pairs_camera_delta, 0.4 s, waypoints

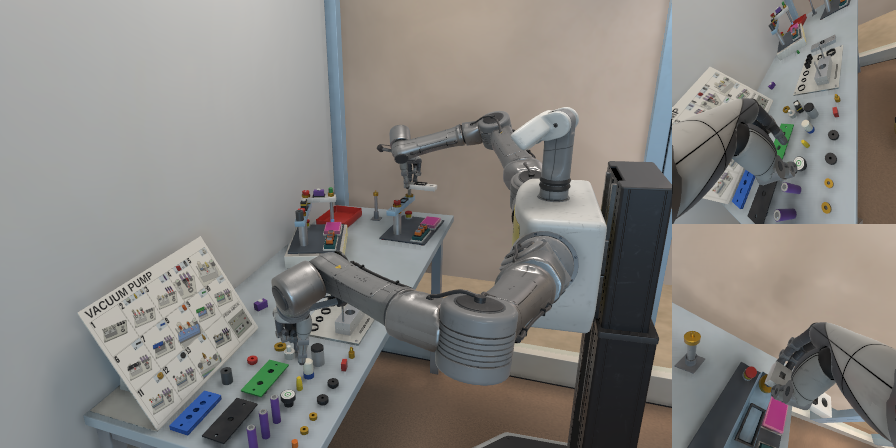R 290 -160 2101, 8 93 35, 51 -34 79, 28, tips 15 28 134, 26 71 135, 7 72 135, -11 47 60. L -77 267 1119, 5 93 36, 31 33 -89, 18, tips 15 -27 134, 17 -75 135, 7 -47 80, -11 -44 71. Base. Camera 1583, -5 -93 -36

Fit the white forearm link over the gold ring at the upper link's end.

R: position x=+0 y=+13 z=+5 rotation rx=+0.0 ry=+0.0 rz=-0.1 grip=-14 thumb thumb_x=+4 thumb_y=+37 thumb_z=-15 index index_x=-4 index_y=-18 index_z=-7 middle middle_x=-2 middle_y=-19 middle_z=-8 ring ring_x=+0 ring_y=-1 ring_z=+0 | L: position x=+0 y=+0 z=+0 grip=+1 thumb thumb_x=+0 thumb_y=+0 thumb_z=+0 index index_x=+0 index_y=+0 index_z=+1 middle middle_x=+0 middle_y=+0 middle_z=+0 ring ring_x=+0 ring_y=+0 ring_z=+0 | base forward=+0 left=+0 turn_left=+0.0
